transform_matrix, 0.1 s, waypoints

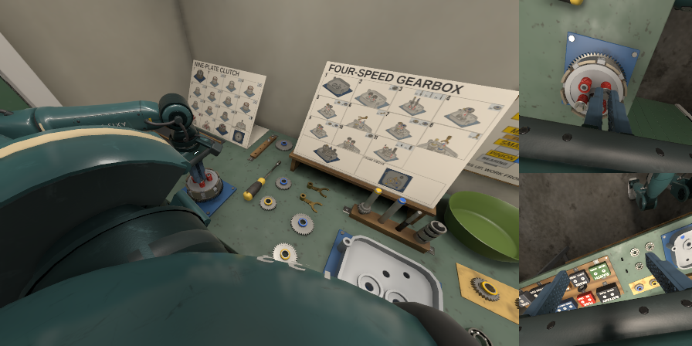R 190 -453 352, 0 0 -100, 0 100 0, 110. L 215 432 99, 0 1 -100, -98 -18 0, 9. Base. Head 44 46. Camera 87 56 485, 50 48 -72, 69 -72 0
right matrix: -1.000 0.000 0.000 0.190 0.000 1.000 -0.001 -0.453 0.000 -0.001 -1.000 0.352; gripper: 0.110
left matrix: 0.176 -0.984 -0.003 0.215 -0.984 -0.176 0.007 0.432 -0.008 0.002 -1.000 0.099; gripper: 0.009
base: 0.000 0.000 0.000
head: 0.767 0.806

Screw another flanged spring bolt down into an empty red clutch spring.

right matrix: -1.000 0.000 0.000 0.191 0.000 1.000 -0.001 -0.453 0.000 -0.001 -1.000 0.351
left matrix: -0.314 -0.950 -0.002 0.216 -0.949 0.314 0.005 0.431 -0.004 0.004 -1.000 0.100; gripper: 0.000
head: 0.757 0.805
